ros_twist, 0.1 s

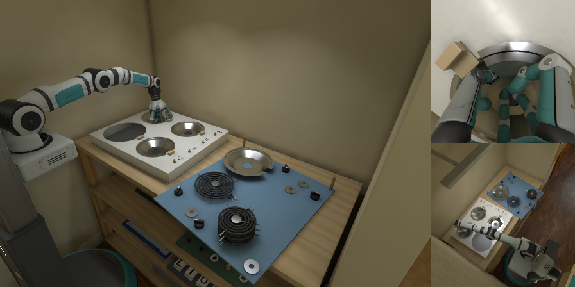R 791 42 33, -4 -14 -99, 14 98 -15, 22, tips 0 -27 151, 28 -8 111, 7 12 149, -6 14 148, -27 -8 109. Base. Camera -290 -1012 761, 74 44 -51, 52 -85 2

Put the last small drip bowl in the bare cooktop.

twist: {linear: {x: 0.005, y: 0.004, z: 0.010}, angular: {x: 0.00, y: 0.00, z: 0.00}}
gripper: {position: 0.023}
thumb: {thumb_x: 0.000, thumb_y: -0.035, thumb_z: -0.008}
index: {index_x: 0.000, index_y: 0.000, index_z: 0.000}
middle: {middle_x: 0.000, middle_y: 0.000, middle_z: 0.000}
ring: {ring_x: 0.000, ring_y: 0.000, ring_z: 0.000}
little: {little_x: 0.000, little_y: 0.000, little_z: 0.000}
cmd_vel: {linear: {x: 0.000, y: 0.000}, angular: {z: 0.00}}
